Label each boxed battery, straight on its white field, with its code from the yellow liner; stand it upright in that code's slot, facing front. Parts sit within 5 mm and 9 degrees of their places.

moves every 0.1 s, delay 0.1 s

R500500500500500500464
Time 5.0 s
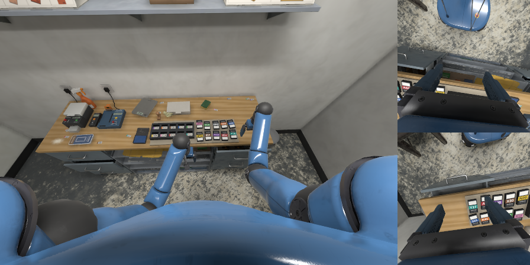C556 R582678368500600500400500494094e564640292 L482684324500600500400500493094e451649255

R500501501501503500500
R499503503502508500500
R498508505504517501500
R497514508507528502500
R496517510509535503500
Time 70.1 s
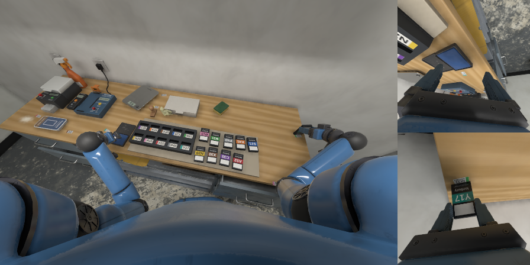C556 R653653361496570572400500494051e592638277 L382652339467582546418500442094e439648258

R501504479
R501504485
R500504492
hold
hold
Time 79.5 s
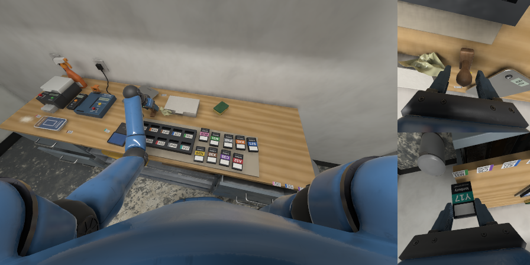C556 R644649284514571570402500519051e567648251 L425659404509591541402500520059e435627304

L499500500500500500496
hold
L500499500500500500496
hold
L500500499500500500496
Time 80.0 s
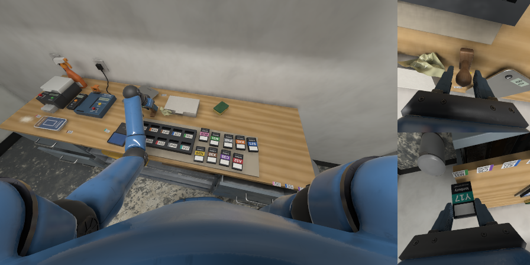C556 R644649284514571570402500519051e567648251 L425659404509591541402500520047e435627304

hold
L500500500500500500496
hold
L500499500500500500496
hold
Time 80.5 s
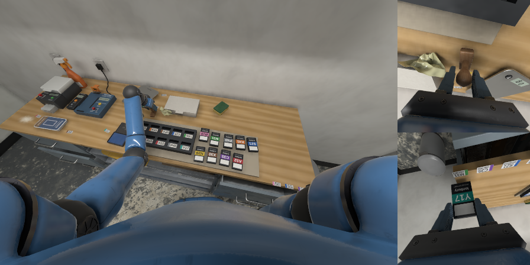C556 R644649284514571570402500519051e567648251 L425659404509591541402500520039e435627304

L500500500500500500496
hold
L500500500500500500496
hold
L500500500500500500496
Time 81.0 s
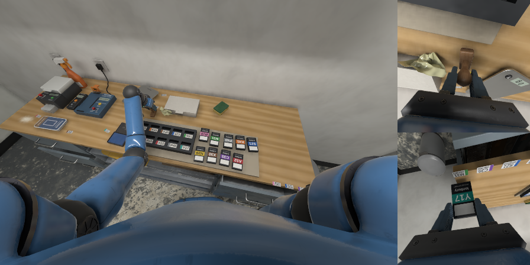C556 R644649284514570570402500519051e567648251 L425659404509591541402500520030e435627304

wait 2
L500497500
L501493499
L509492493
L517494488
L517500488
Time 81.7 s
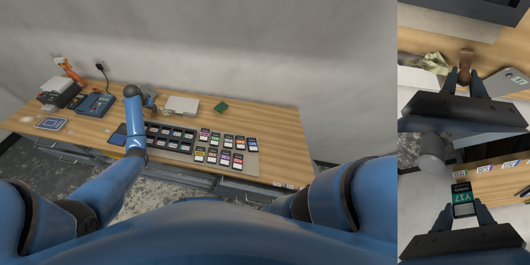C556 R644649284514571569402500519051e567648251 L428656402509591542402500520030e436628303

L513504491
L507506495
L502505499
L500503500
L500502500
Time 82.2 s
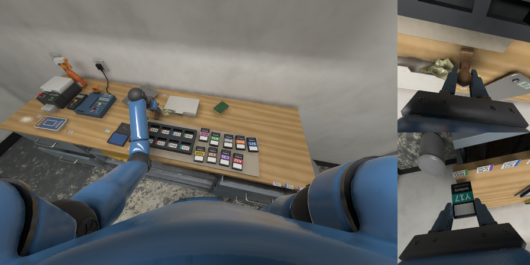C556 R644649284514571570402500519051e567648251 L432658399509591541402500520030e439631300

hold
hold
L499501500500500500529
hold
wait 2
L500500500
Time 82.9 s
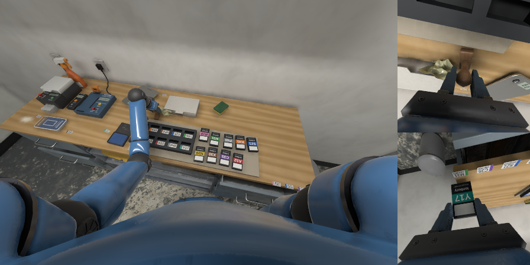C556 R644649284514570570402500519051e567648251 L432659399509591541402500520041e439631300

hold
hold
hold
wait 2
L500498499
L500495498
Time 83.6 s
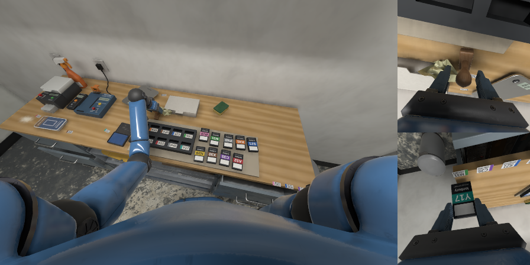C556 R644649284514571570402500519051e567648251 L432659399509591541402500520059e439631300

L499490495
L498483492
L498479491
L498479490
L498482492
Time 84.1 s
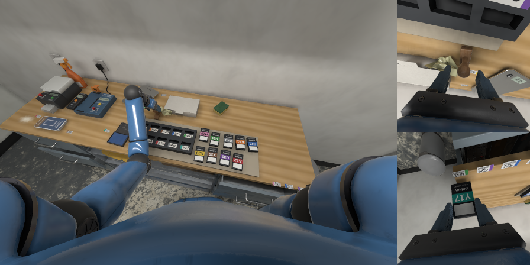C556 R644649284514570570402500519051e567648251 L432651395509591542402500520059e439631299

L499488495
L500493497
hold
hold
hold
R498498509500501500500 L500494500
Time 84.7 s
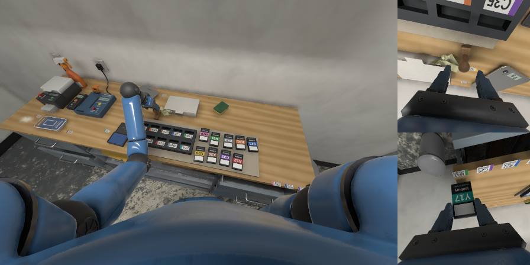C556 R644649284514571570402500519051e567648251 L431646393509591542402500520059e438631299

R496497520499503501500 L500488500
R493495537498505501500 L500485500
R490493551499507501500 L499486501
R487492558499508501500 L499492500
R485491561499509500500 L500498500
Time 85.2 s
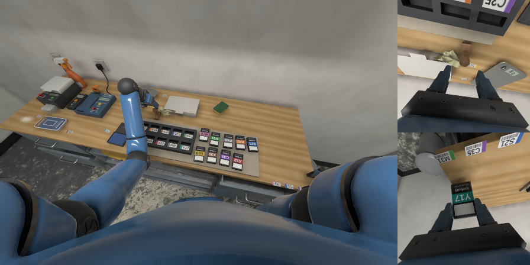C556 R641647300518572567404499527051e564649254 L431640393509591542402500520059e438629302

R481491561499509500500
R476491559499508501500
R472491557499508500500
R468491555500508500500
R464492552500508500500
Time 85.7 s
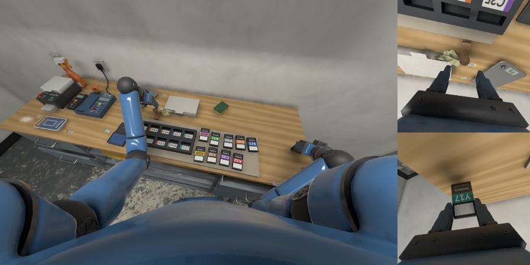C556 R629643332528575560409500542051e563649259 L431640393509591541402500520059e438629302

R461492550500508500500
R457492547500508501500
R454492544500507501500
R451492541500507500500
R448492537500507500500
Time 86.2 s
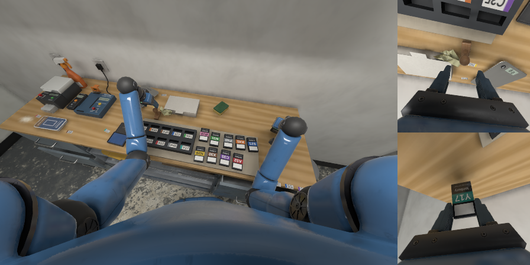C556 R607639359537575555417500556051e562647271 L431640393509591541402500520059e438629302

R446492533501507500500
R445493530501507499500
R443493527501507499500
R441492524501506500500
R439492519500506500500
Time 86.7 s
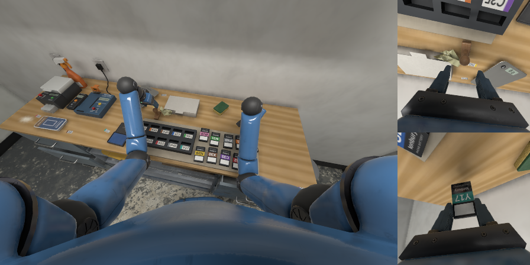C556 R576635377546574549426501567051e553643286 L431640393509591541402500520059e438629302

R438493516500507500500
R438493512501507500500
R437493508501506499500
R437493505501506499500
R437493504501506499500
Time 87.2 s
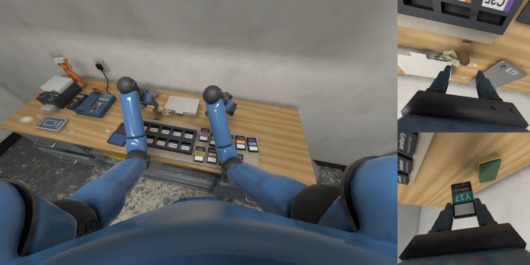C556 R542631385553573544436501576051e536634299 L431640393509591541402500520059e438629302

R439493503502505499500
R443494503503504500500
R457496502503502500500
R474497501502501500500
R489498500
